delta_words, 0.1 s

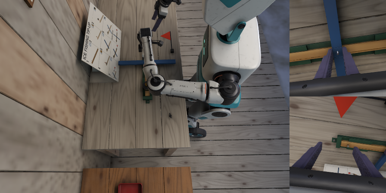R 26 950 915, -34 94 0, 0 0 -100, 89. L -27 1035 679, 0 100 0, 1 0 -100, 27. Base. Camera 1074, -4 92 38, 100 4 0

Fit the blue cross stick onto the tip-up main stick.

R right 0 L right 0 open 20 B500500500
